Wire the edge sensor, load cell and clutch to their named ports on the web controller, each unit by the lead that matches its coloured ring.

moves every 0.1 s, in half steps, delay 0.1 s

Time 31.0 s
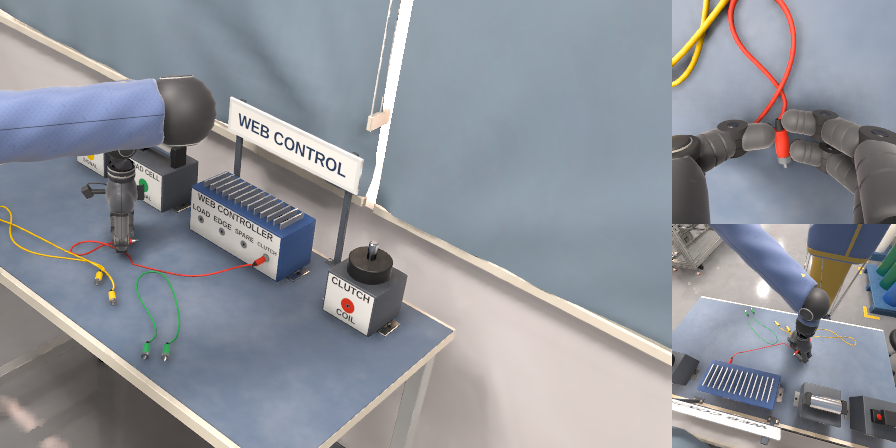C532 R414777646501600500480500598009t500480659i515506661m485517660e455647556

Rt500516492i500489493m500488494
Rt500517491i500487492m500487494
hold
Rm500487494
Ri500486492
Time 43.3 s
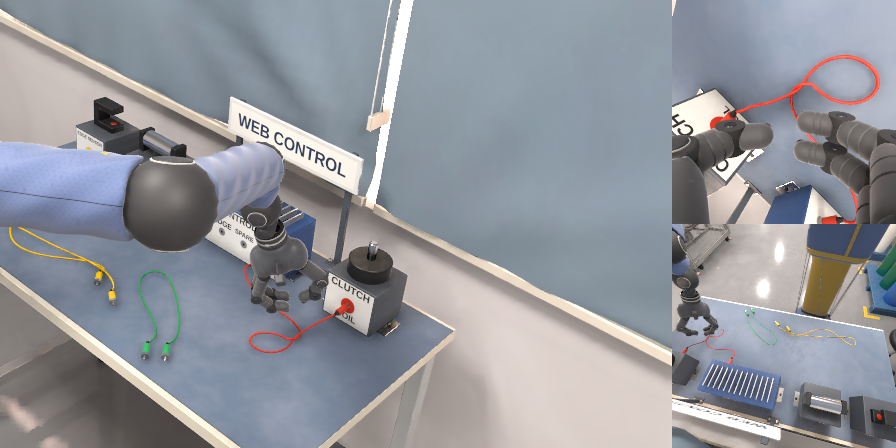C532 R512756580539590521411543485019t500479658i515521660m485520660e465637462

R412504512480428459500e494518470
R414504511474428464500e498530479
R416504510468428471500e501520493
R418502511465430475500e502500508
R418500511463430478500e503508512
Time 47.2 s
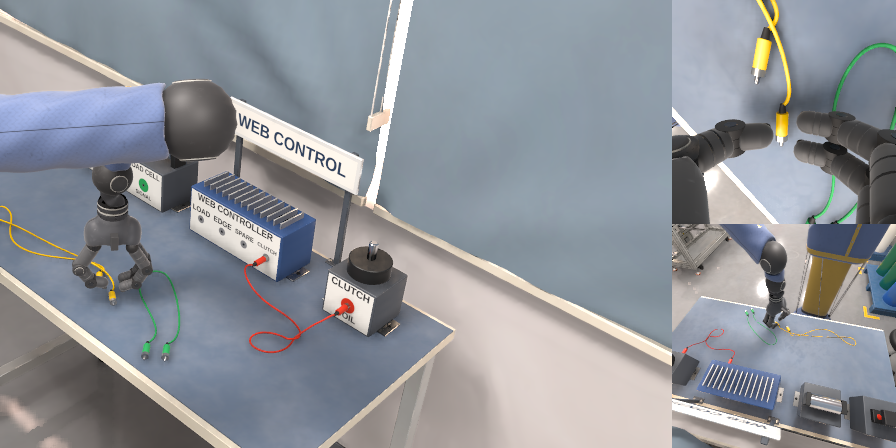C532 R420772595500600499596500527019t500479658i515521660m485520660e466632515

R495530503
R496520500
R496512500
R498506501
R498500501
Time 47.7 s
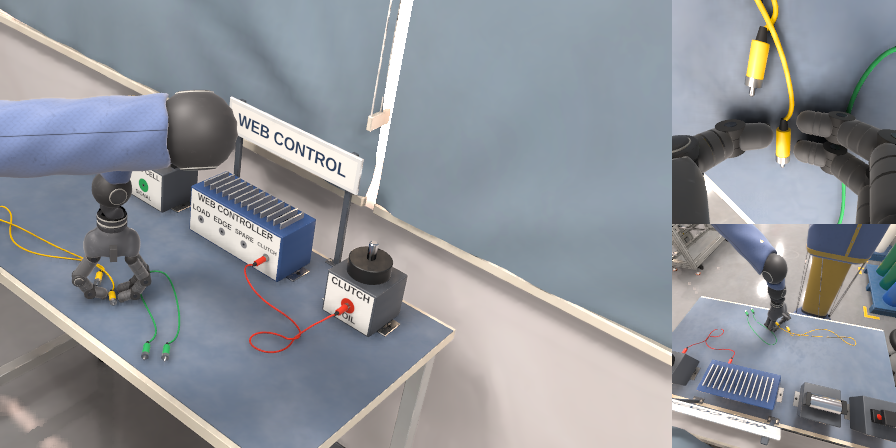C532 R420778596500600499596500527019t500479658i515520660m485520660e467636517

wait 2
Rt500505500i500496500m500495500
hold
Ri500496500m500495500
Rt500503500i500496500m500495500
Rt500498500i500496500m500501500
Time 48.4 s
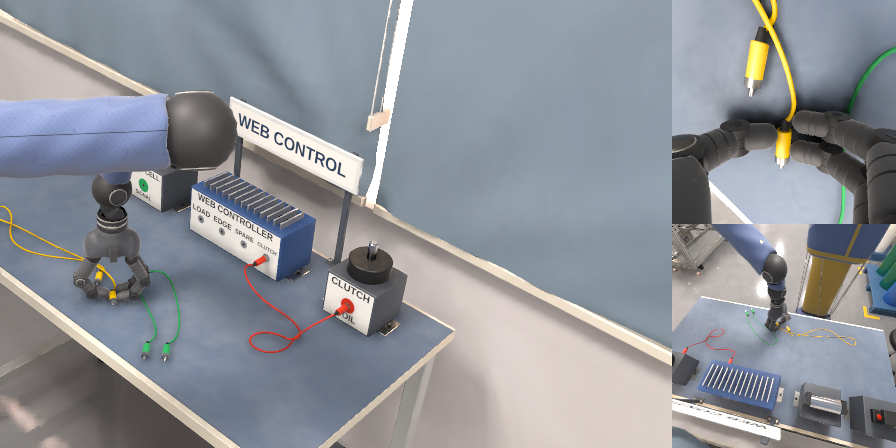C532 R420778596500600499596500527010t500483658i515516660m485516660e467636517

Ri500496500m500501500
Ri500495500
Ri500495500
Ri500495500
Ri500495500
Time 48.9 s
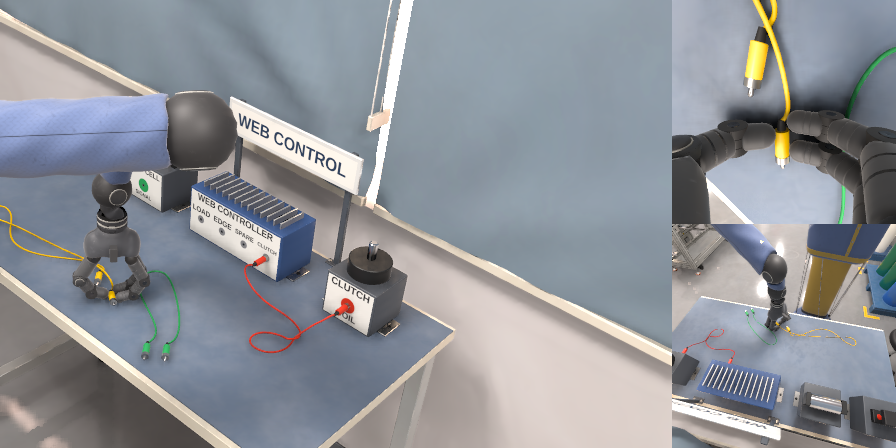C532 R420778596500600499596500527010t500481659i515511660m485516660e467636517

Ri500495500
Ri500495500
Ri500495500
Rt500505498i500498498m500497499
Rt500511495i500493495m500492496
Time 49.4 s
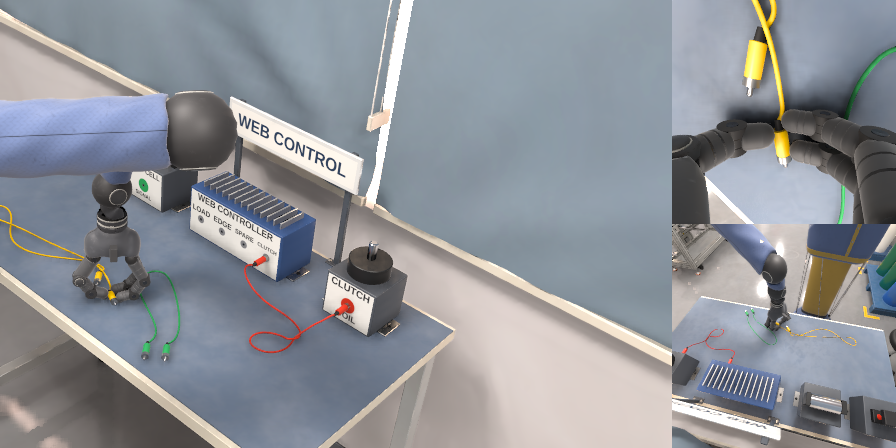C532 R420778596500600499596500527009t500480659i515506661m485517660e467636517

Rt500516492i500489493m500488494
Rt500516491i500487492m500487493
Rt500516491
hold
hold
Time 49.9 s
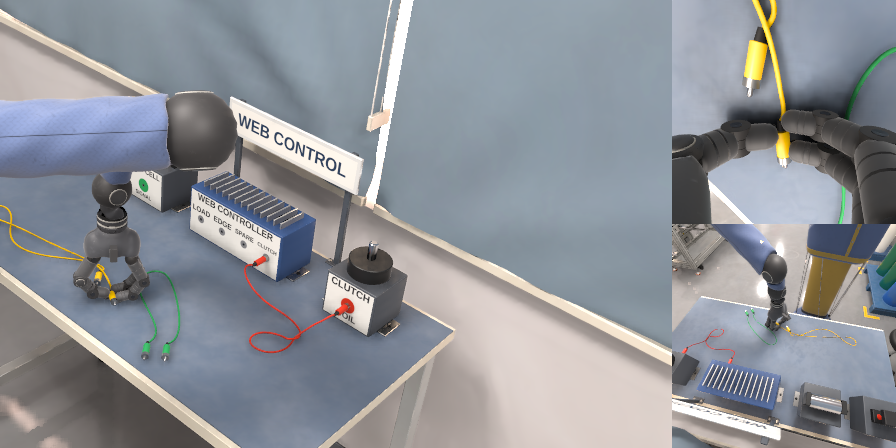C532 R420778596500600499596500527005t500484658i515507660m485515659e467636517

Ri500486492
R498494501
R498490501
R498484501502504499500e498490496
R498478501505512496500
R499474503508520494500
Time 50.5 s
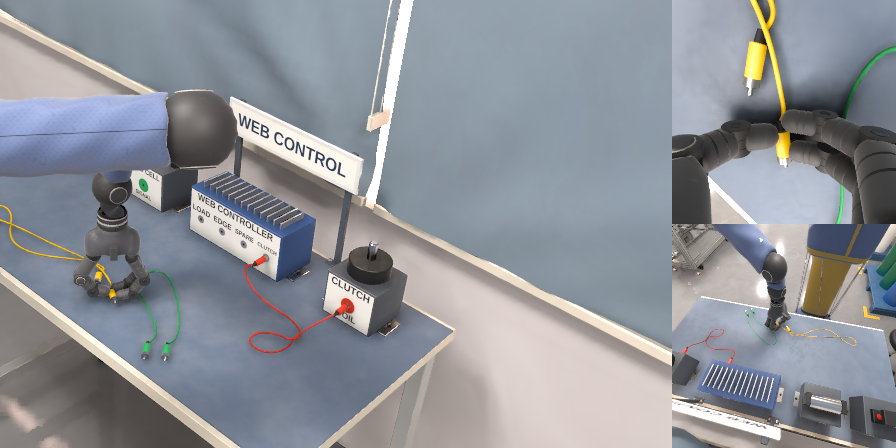C532 R420776596501600500597499525005t500484658i515507660m485515659e466633516

R502472504515536490500
R504470505523550487500
R505470506531564485500
R505470511536574487500e506508466
R506472513539578494500e505514469
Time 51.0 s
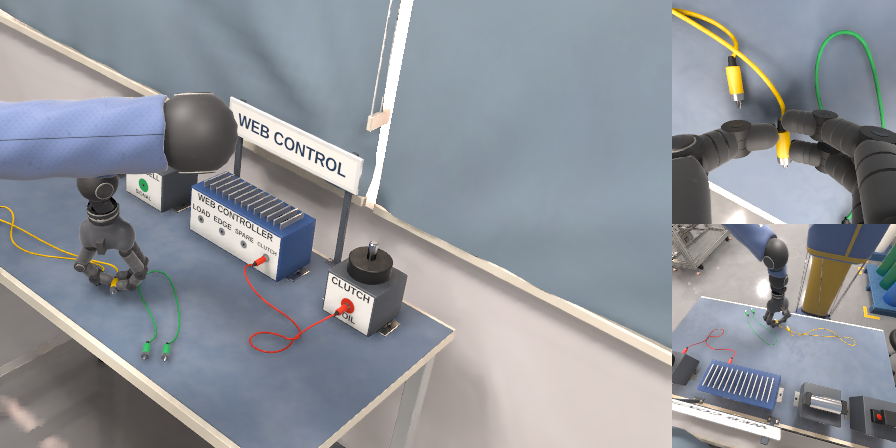C532 R422768598515597517597488479005t500484658i515507660m485515659e468634508

R509472514542580500500e505516469
R511476514540578505500e505518469
R514478515540576509500e504520476
R517482521538576515500e504524476
R520488523538576519500e503522479
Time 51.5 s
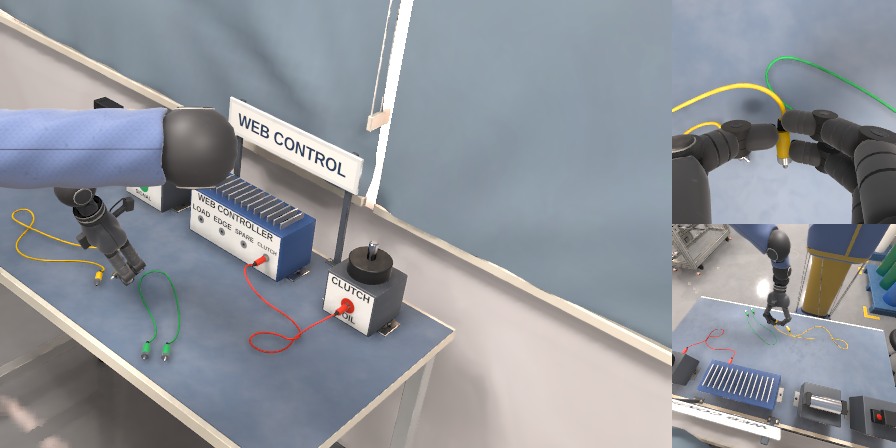C532 R427762602531589534557511419004t500484658i515507660m485515659e468637503

R526490530538574524500e504520480
R526494532535572527500
R529494533534572528500
R529494533535572530500
R529496533533570531500e501522484
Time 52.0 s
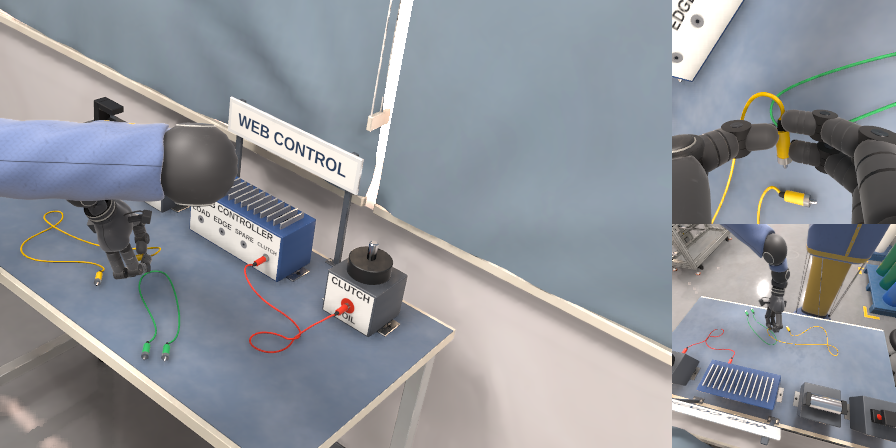C532 R435760611537584540488547412004t500484658i515507660m485515659e469643501

R530496534531570532500e501518493
R530494534530570534500e502514495
R528494535526570536500
R530496534521572539500
R534490537514574542500
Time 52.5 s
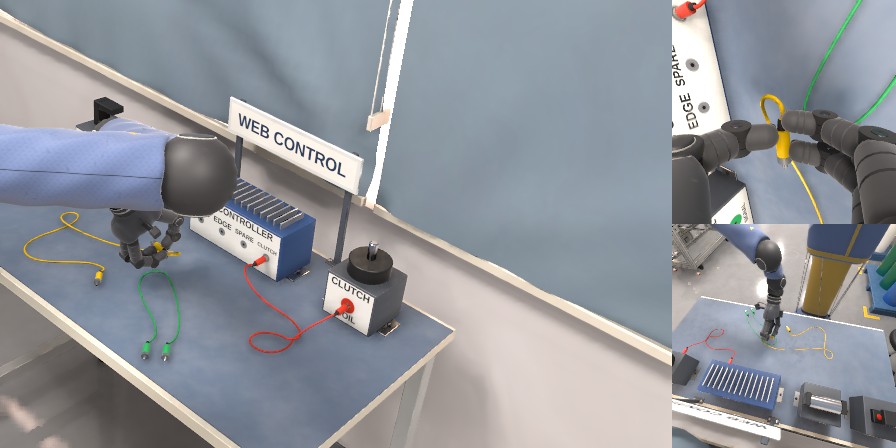C532 R444760620536585539425551457004t500484658i515507660m485515659e469646502

R533494535505576547500e499502534
R532494538499576547500e496498546
R533498540491578545500
R533506540485578543500
R534506542484572535500
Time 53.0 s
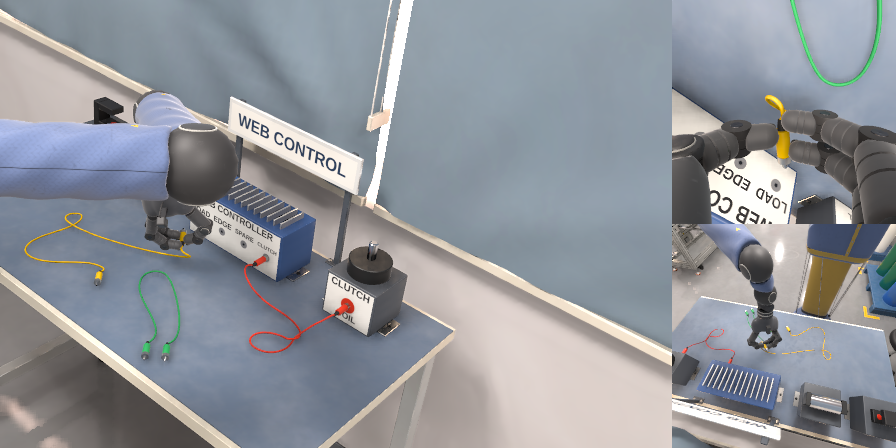C532 R453760629518597519404513524004t500484658i515507660m485515659e467647516

R530514539484564528500
R526518536486550518500e480486579
R522520532489534510500e481466571
R519510526495518503500e482474555
R513510518498508501500e488490535
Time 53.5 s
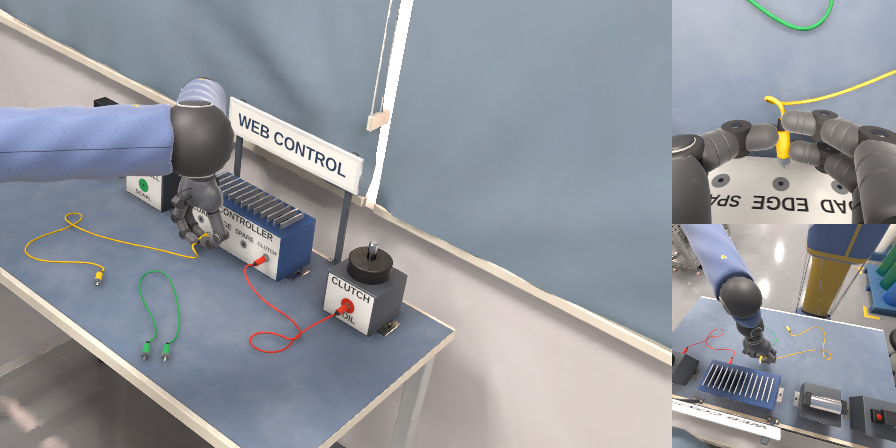C532 R461765639502600502424500565004t500484658i515507660m485515659e463644535

R510508511500504500500
R505500506
R499500503
hold
hold
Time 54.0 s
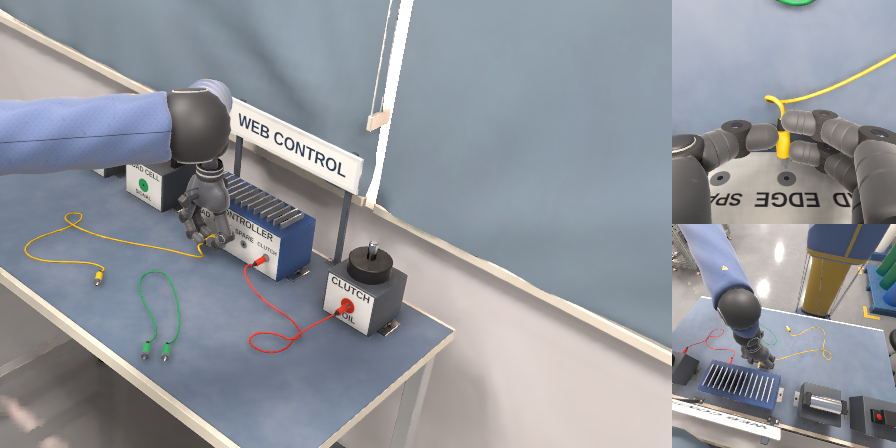C532 R463767641501600502426500567004t500484658i515507660m485515659e462644537

hold
R501496502
R503496505498498501500
R504496509
R506496513
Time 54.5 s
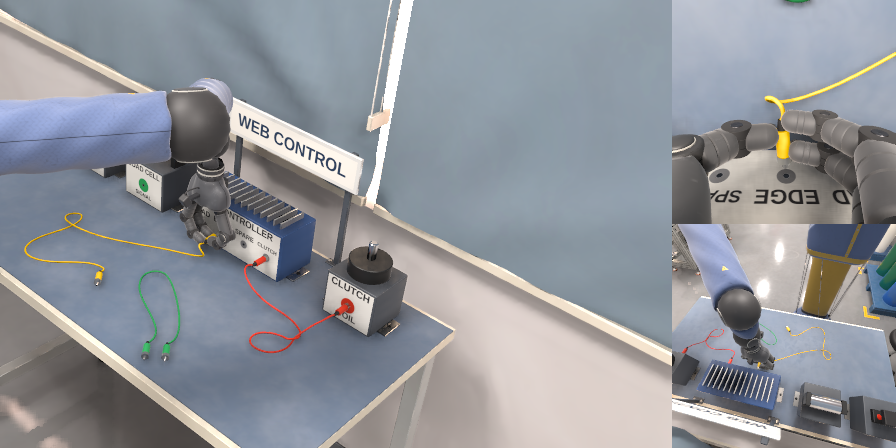C532 R464767642501600501425500566004t500484658i515507660m485515659e462644539

R506496513
R505496511
R503496510
R500496509
R498494510
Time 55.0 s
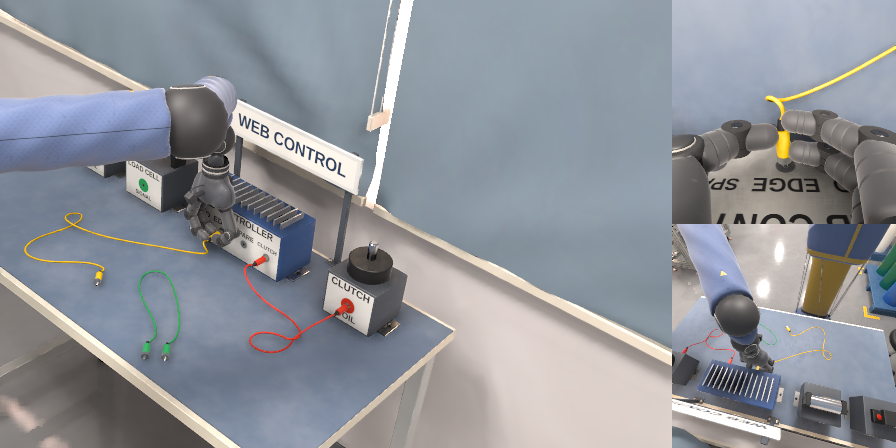C532 R466767644501600501425500566004t500484658i515507660m485515659e461644542

R499494512
R500494513
R500494513
R502492513
R501492511500498500500
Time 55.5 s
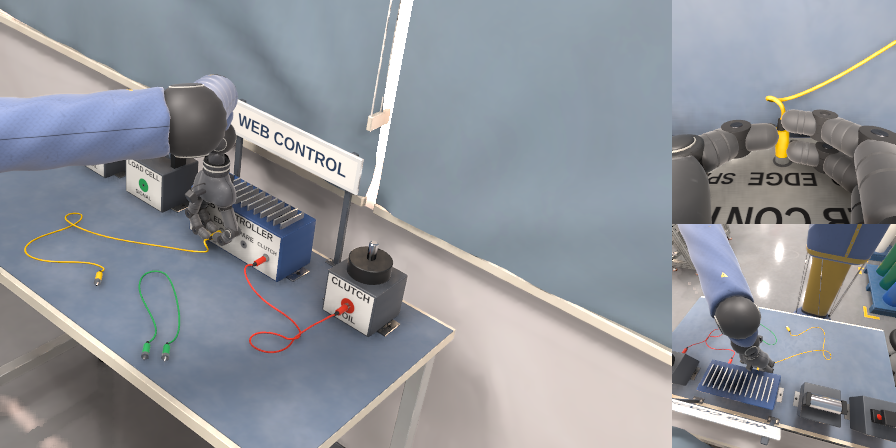C532 R466767646501600501425500567004t500484658i515507660m485513659e460644543

Rt500516491m500488494
hold
hold
R501494506
R499496503
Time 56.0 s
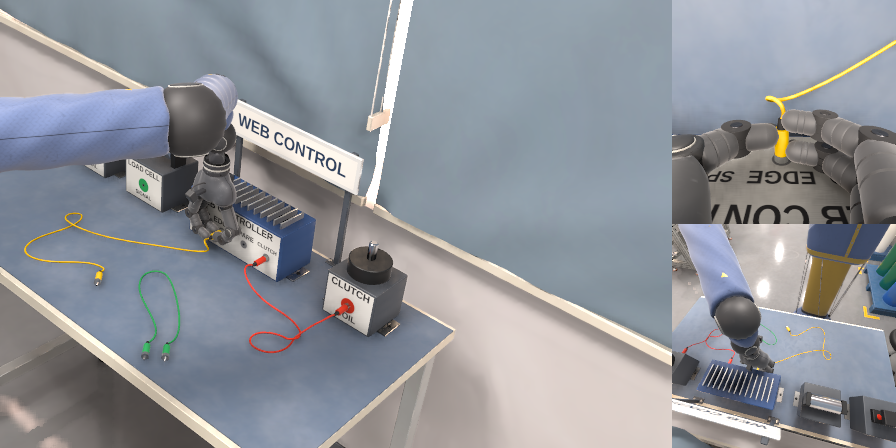C532 R466766646501600501425500566004t500484658i515507661m485513659e460644543

R497496499
R495498498
R495498498
hold
hold
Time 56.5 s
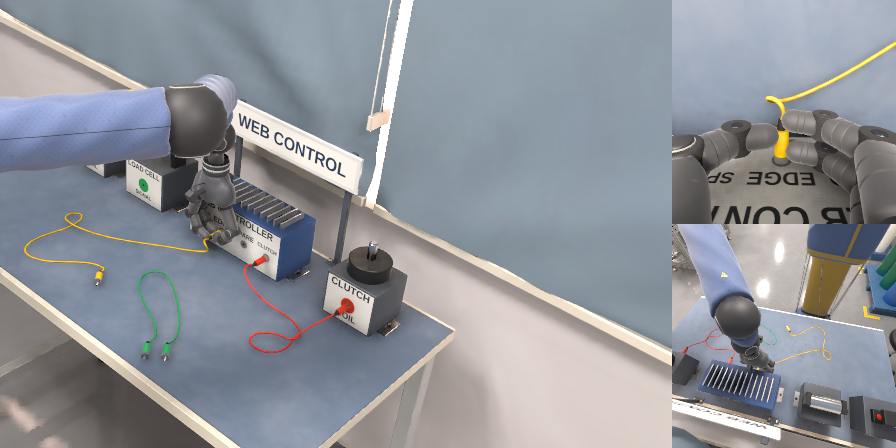C532 R466767646501600501425500566004t500484658i515507661m485513659e461644542

Rt500515491i500487492m500490494
Rt500507496i500497496m500497498
Rt500498500i500509499m500504500
Rt500495501i500512499m500507501
Rt500494501i500511499m500507501
Ri500507500
Rt500499500i500502500m500501500
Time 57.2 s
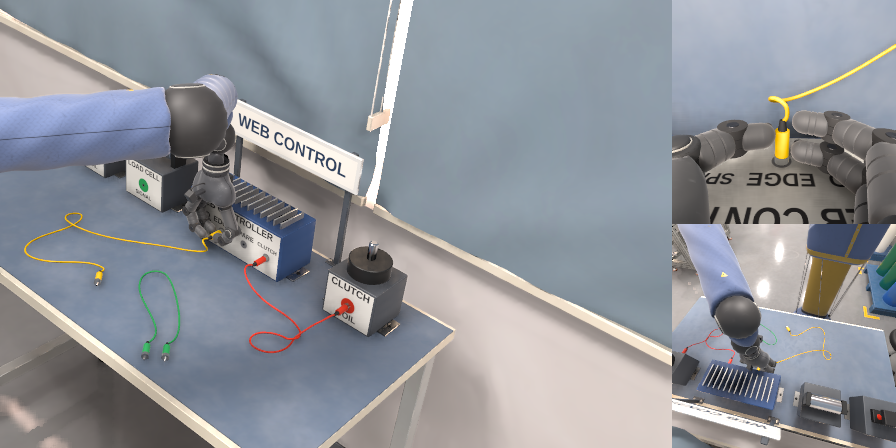C532 R465767646501600501425500566018t500479659i515519660m485520660e461644542

hold
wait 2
R497494499
R496492497
R496486495
R493482495
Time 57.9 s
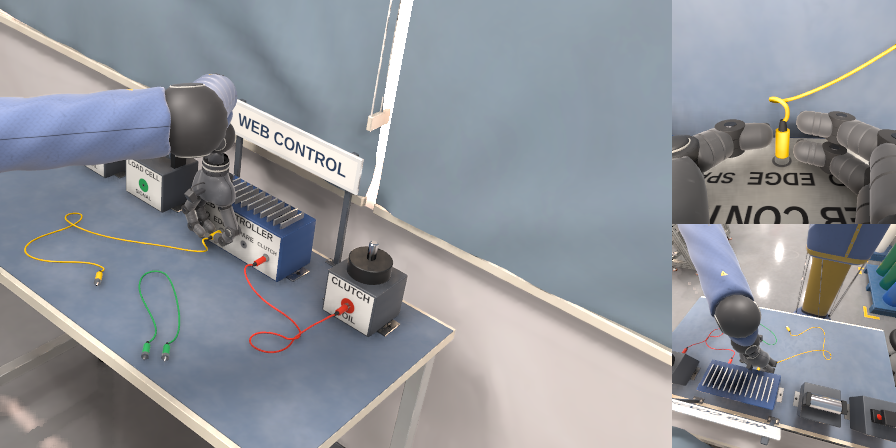C532 R465766645501600501425500566019t500478659i515520660m485520660e461644542

R489480492
R487480486
R483478484
R482478482500496500500
R480482481503486496500e507486477
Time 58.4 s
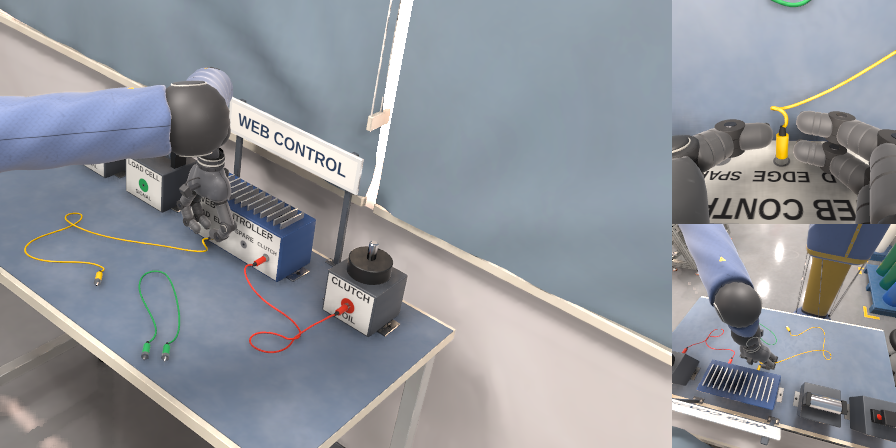C532 R462761642501600501424500565019t500478659i515520660m485520660e462641537

R476484478507476492500e509482464
R475484476513462485500
R474486475516446479500
R474486475516432470500
R472490474515424462500e512484438
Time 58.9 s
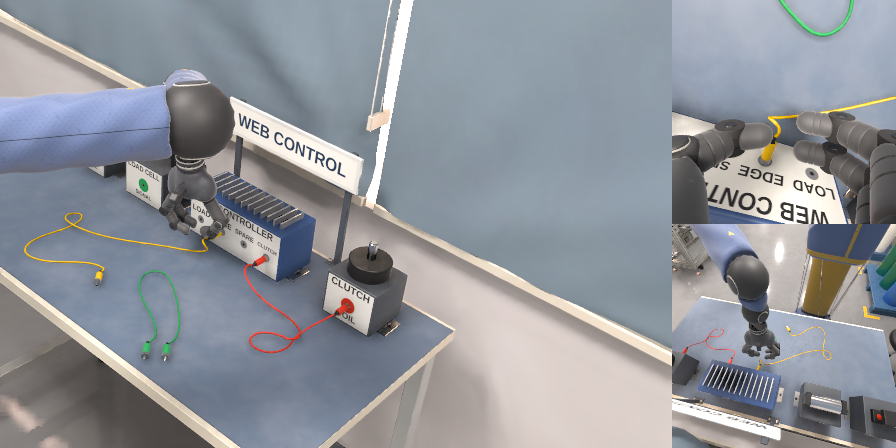C532 R457757636515598516405510529019t500478659i515520660m485520660e465635523

R468494476514420455500e510486439
R464496475510420453500e509494449
R461500475501422453500e507500459
R460500477495424453500e504496471
R460504477487426455500
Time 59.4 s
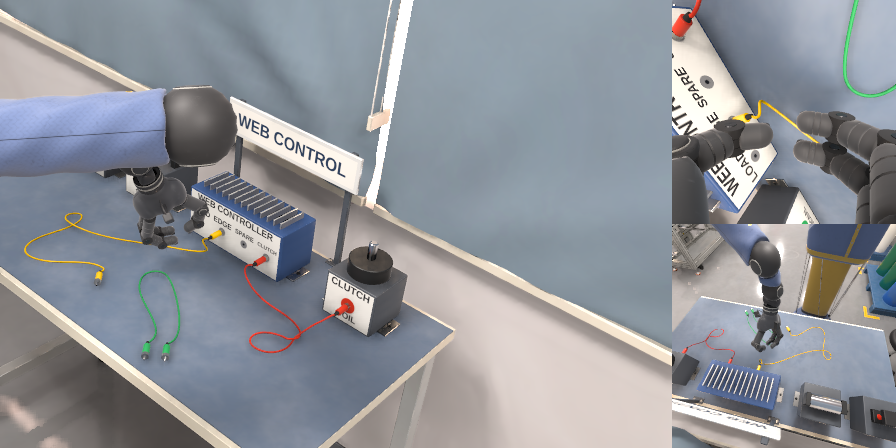C532 R448757630535585539422549461019t500478659i515520660m485520660e467632513

R459504475480428459500
R458504478473428462500e504514489
R460502477470428466500e505518487
R462504476470428466500
R460504477468428467500
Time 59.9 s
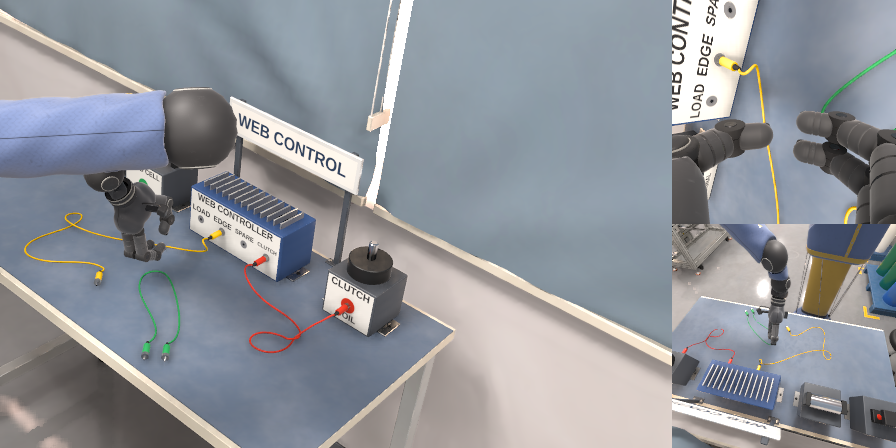C532 R438759624536583543486551415019t500478659i515520660m485520660e467632512

R459502480466428467500e502514499
R460500482465426470500
R463504478462426476500
R462500481459424480500
R462502481455422489500e489464528
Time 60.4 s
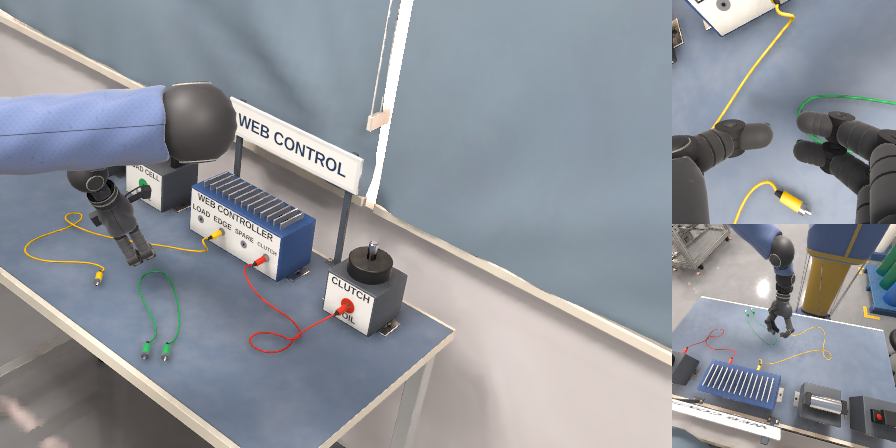C532 R428760618529588537557515419019t500478659i515520660m485520660e466630516

R463502483451422495500
R462502481450420502500
R461504479453420509500
R461506479460428513500e487482537
R465508479469438513500e486488540
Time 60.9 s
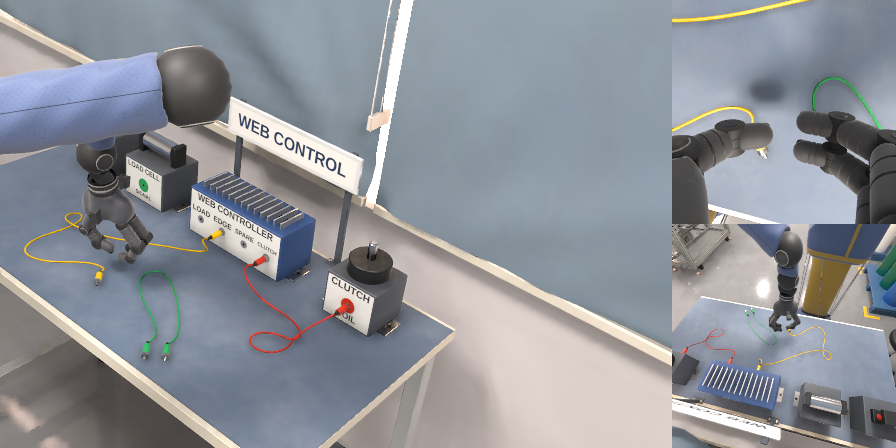C532 R417762612508599511597494477019t500478659i515520660m485520660e462621527

R469508482477452511500e491496531
R474508484485468510500e494502521
R481506489492482506500
R488502495496492502500
hold
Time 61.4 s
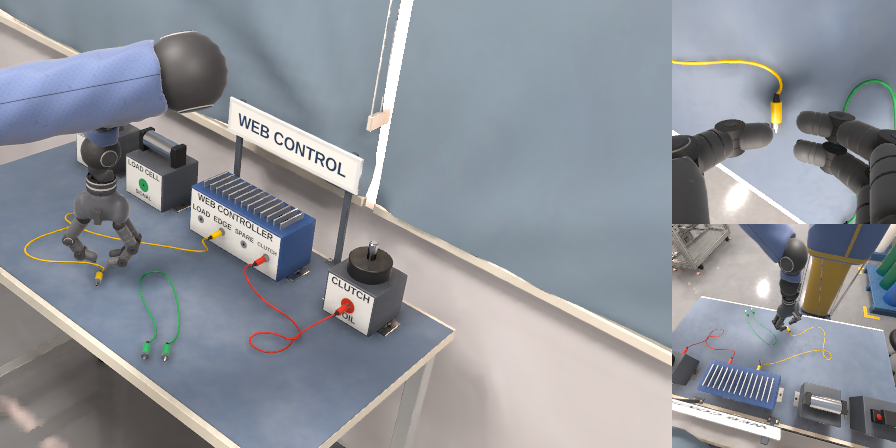C532 R412765608500600499600500505019t500478659i515520660m485520660e460620533

hold
hold
R496502502
R494510505
R492522511
R491532513
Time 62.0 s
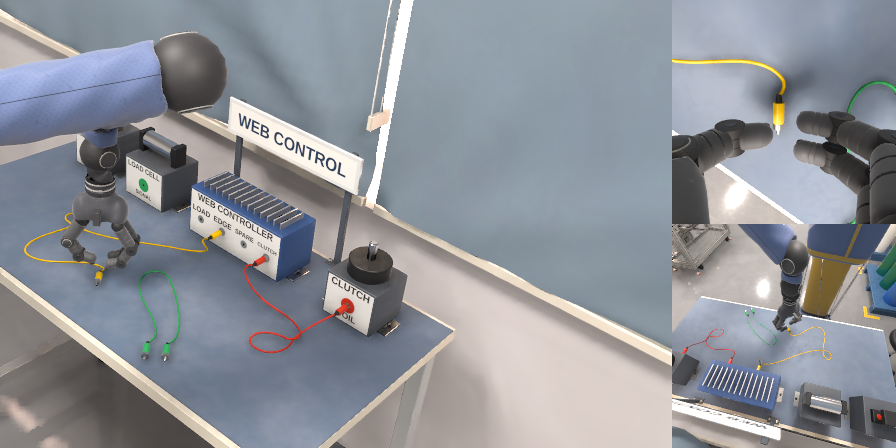C532 R411767609500600499600500505019t500478659i515520660m485520660e460622535

R490538512
R491536509
R494528505
R496520502
R497512499
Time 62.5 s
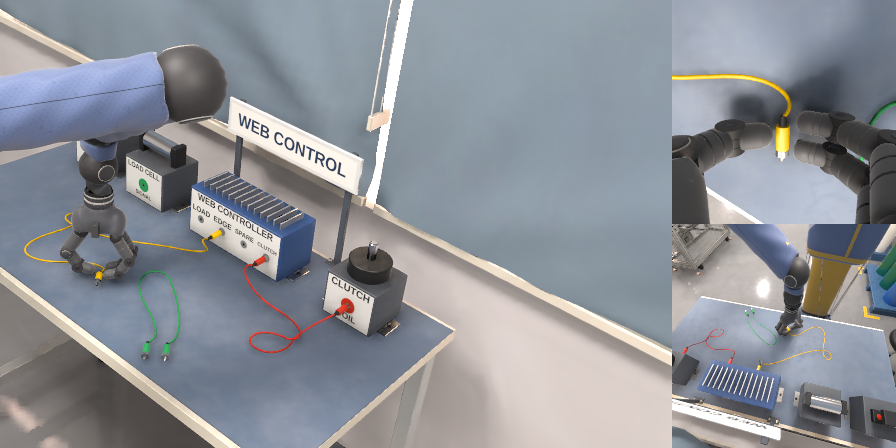C532 R410776612500600499600500505019t500478659i515520660m485520660e460629540

R497506499
hold
hold
Rt500505500i500496501m500496500
Rt500506500m500495500
R497498499i500495500m500495500
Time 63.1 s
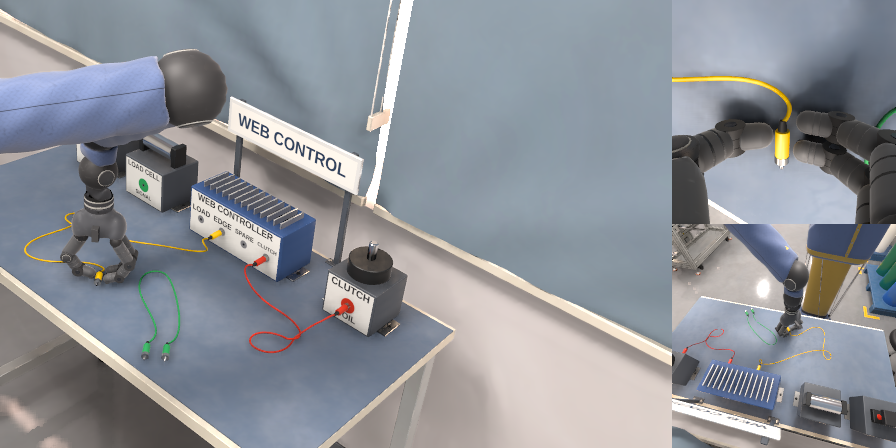C532 R410778612500600499600500505015t500481659i515519660m485518660e460630540

Rt500504500i500495500m500495500
Rt500498500i500495500m500500499
Ri500495500m500501500
Ri500494499
Ri500495500
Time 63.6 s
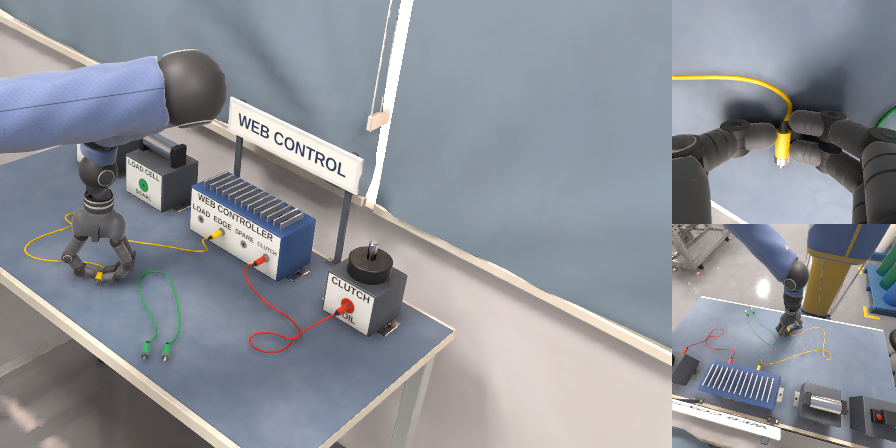C532 R410778612500600499600500505010t500481659i515512660m485516660e460630540

Ri500495500
Ri500495500
Ri500494500
Ri500494500
Rt500505498i500497498m500497498
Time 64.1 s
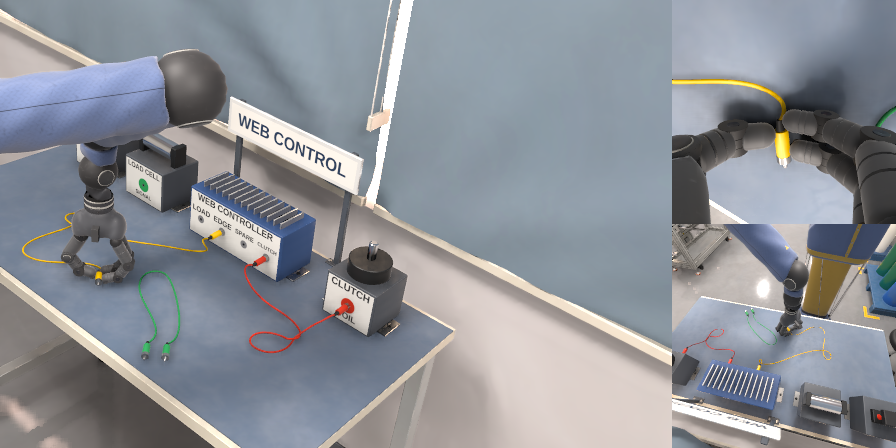C532 R410777612500600499600500505009t500480659i515507661m485517661e460630540

Rt500512494i500493495m500491496
Rt500517491i500489492m500487494
Rt500517490i500487491m500486493
Rt500516491i500487492
hold
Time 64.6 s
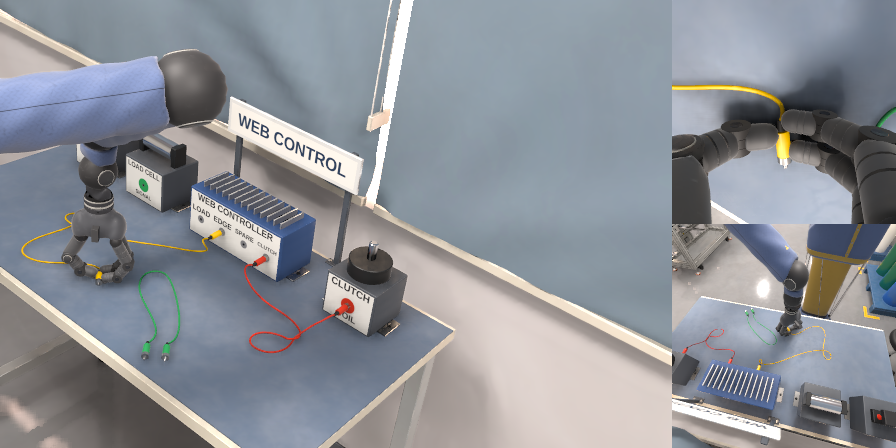C532 R410778612500600499600500505004t500484658i515507660m485515660e460630540

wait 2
R497496499
R497490499500502500500
R496484502502504499500
R494474505505510497500
R491466509509522496500
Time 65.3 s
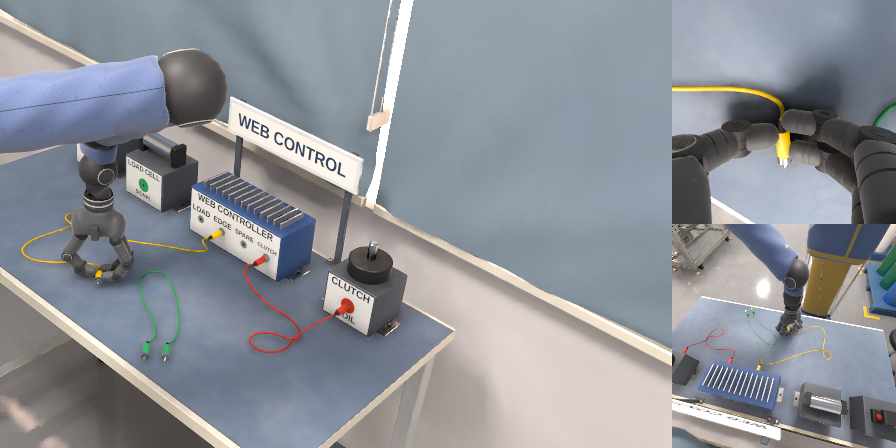C532 R409776612501600500600499503004t500484658i515507661m485515660e460628538

R487458515516538492500e503484483
R484454521524552490500e503484483
R476454534534564492500e509512478
R468460544541574498500e518564473
R464472553544576503500e516578488
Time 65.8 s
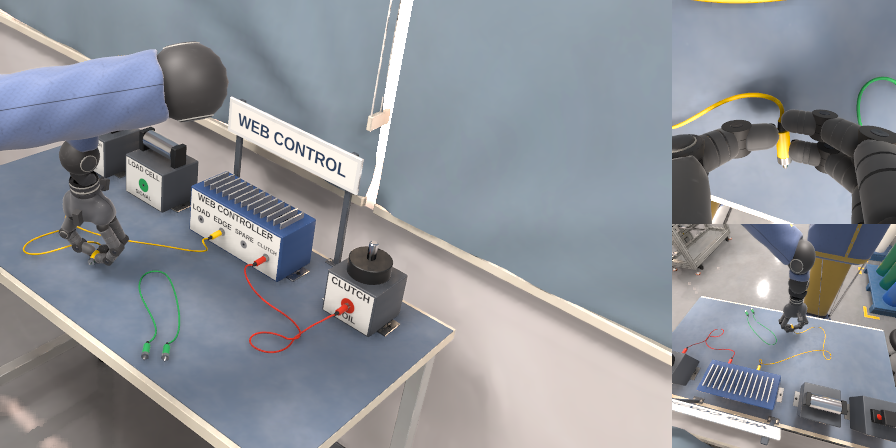C532 R406764619511597520591498458004t500484658i515507661m485515660e462630534

R463480560546576509500e504560513
R455486573546576517500e494548534
R450492580545576525500e489552541
R448496585541574534500e487554546
R449496587535572541500e488552548
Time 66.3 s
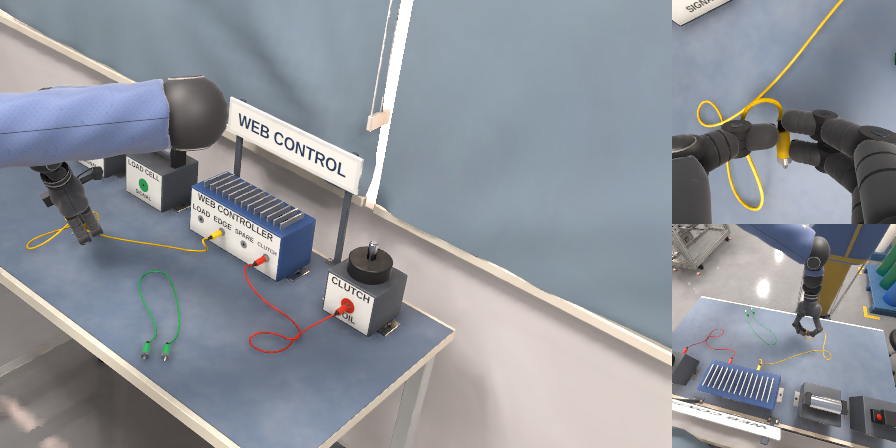C532 R395760638521586546539536415004t500484658i515507661m485515660e460644545

R450498589529572546500e481550547
R447498588524570549500e477552549
R447496588522570549500e477554549
R450496589521570552500e476552543
R450496589516570552500
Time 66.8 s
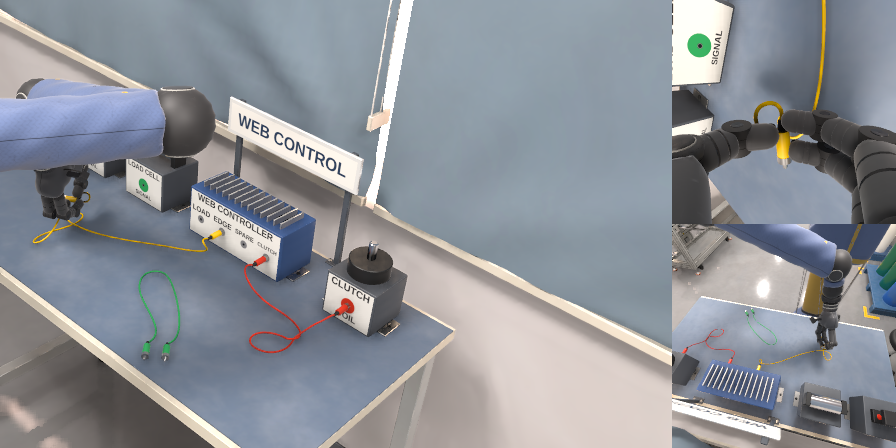C532 R382760663518583553461556427004t500484658i515507661m485515660e453656560

R450496589510570553500
R449494592503572552500
R449496592493574550500
R451496591483576548500e427518593
R454494589474578544500e418480602
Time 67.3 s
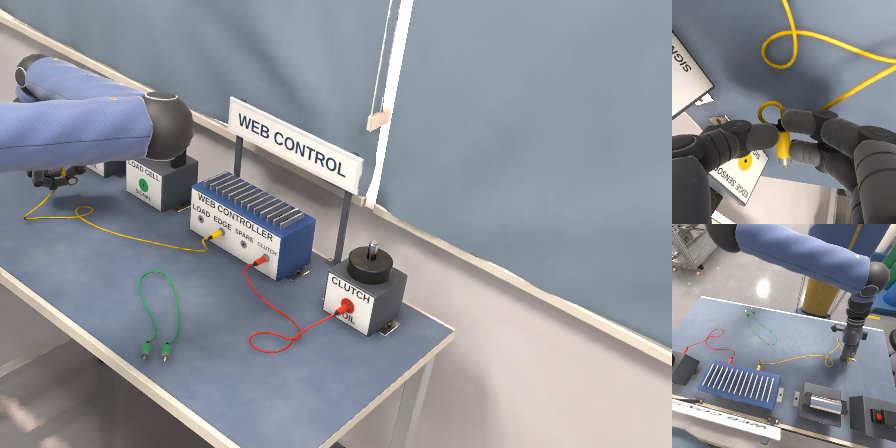C532 R370759687511589545405523477004t500484658i515507661m485515660e438665582

R463498585469580537500e406442608
R473502578466580530500e392426608
R489506568468576522500e393434595
R504510558472568516500e398446579
R516516546479552508500e413464560
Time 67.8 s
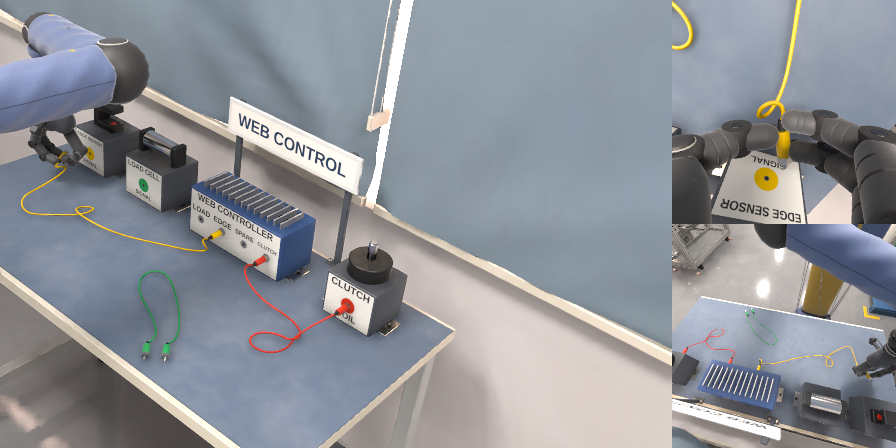C532 R363761707503599512411497546004t500484658i515507661m485515660e411649608

R521518539487538504500e427482547
R520516528492524502500e449498532
R517510521497512499500e469502519
R510510511e483506511
R505504506e492506506
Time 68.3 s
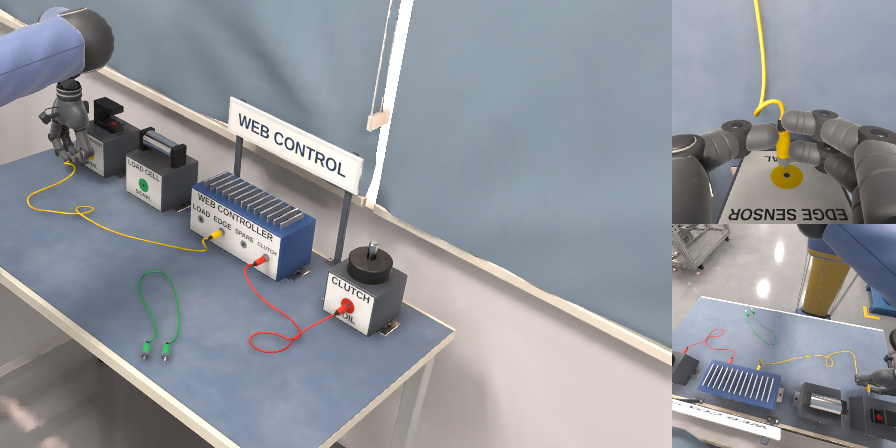C532 R368766716501600502427500568004t500484658i515507661m485515660e399646616

Re491508504
hold
hold
hold
hold
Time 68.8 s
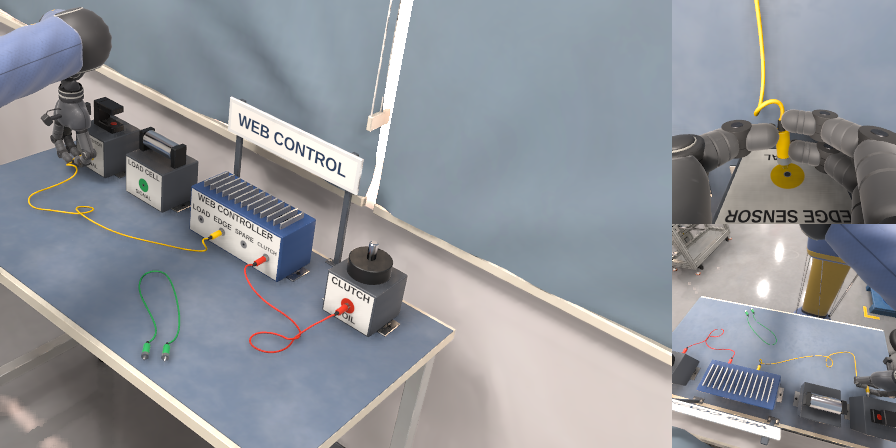C532 R368766717502600502426500568004t500484658i515507661m485515660e399646616

hold
hold
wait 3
R501498502499498503500
R501498506
R502498508496498502500
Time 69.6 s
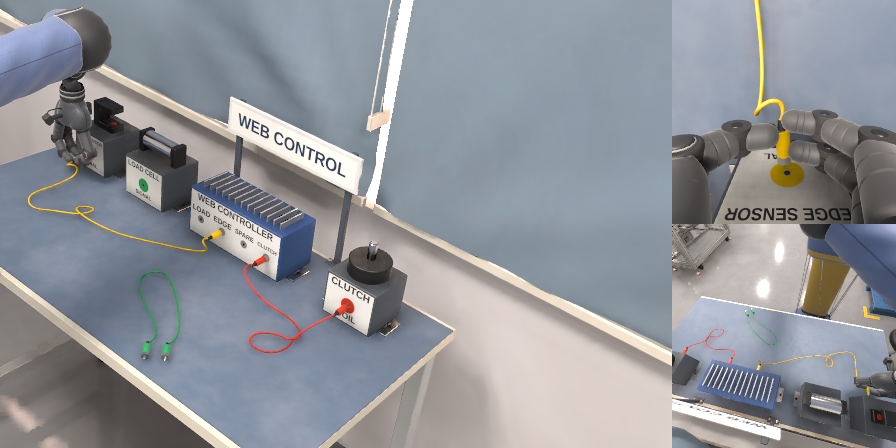C532 R369767717500600501426499567004t500484658i515507661m485515660e398647616

R504498509
R504498509
R506498508
R504496507
R502496508
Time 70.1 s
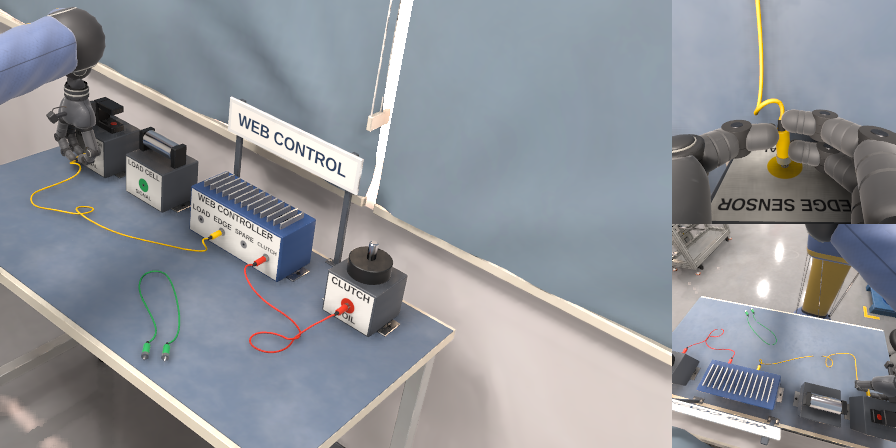C532 R370767720500600500425500566004t500484658i515507661m485514660e395647618

R500496509
R501496511
R502496513
R505496511t500513493i500488493m500491496
R504496509
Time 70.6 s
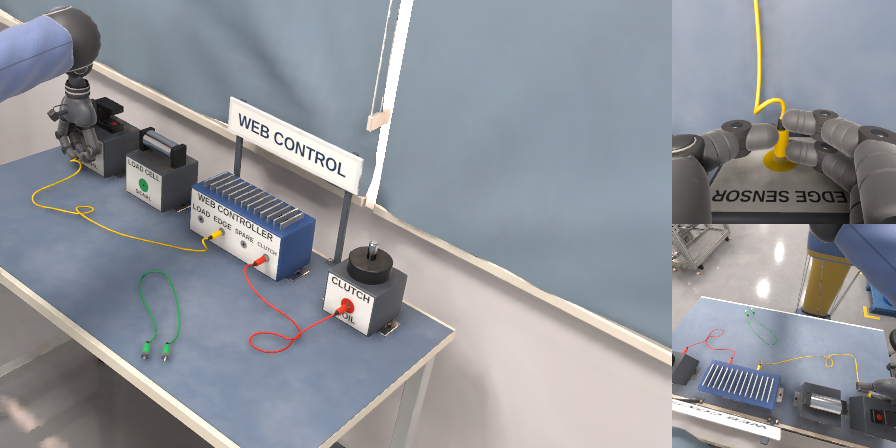C532 R370766721500600500425500567004t500484658i515508662m485512659e393648619

hold
R506498508
Rt500515492i500486492m500491495
hold
Ri500486491m500490494
Rt500516491i500485491m500489494
R503498505
R501498502
R498498501t500517490i500484490m500488493
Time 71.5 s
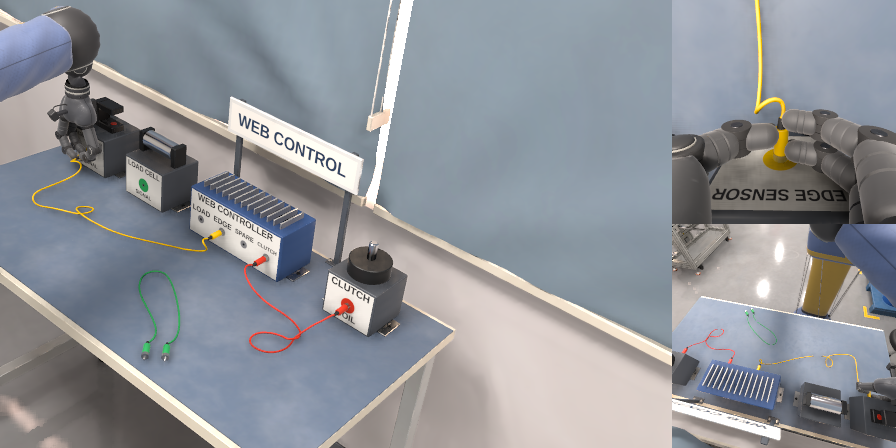C532 R370766721500600500425500566003t500484659i515507662m485512660e393648619

R496498497
hold
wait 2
Rt500512493i500491493m500493496
Rt500502498i500503497m500502499
Rt500495500i500511498m500507500
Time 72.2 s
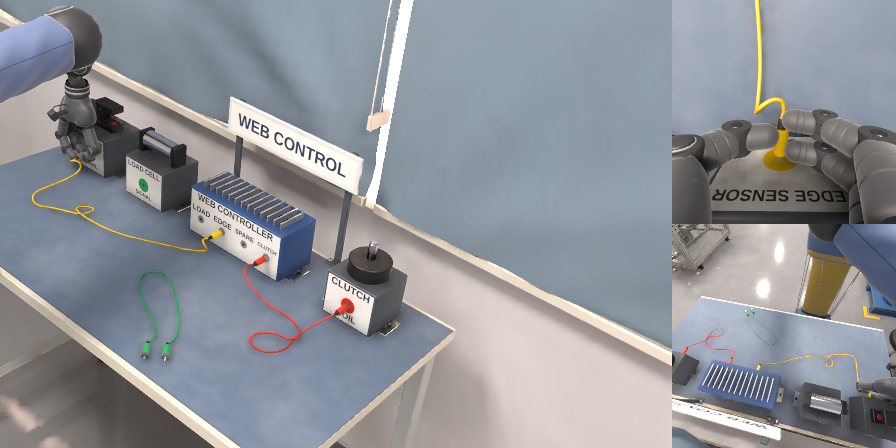C532 R370766721500600500425500566004t500484659i515508662m485512660e394647619

Rt500494501i500512499m500508501
Rt500494501i500510500m500508501
Rt500498500i500504500m500504500
Rm500501500
Rm500499500
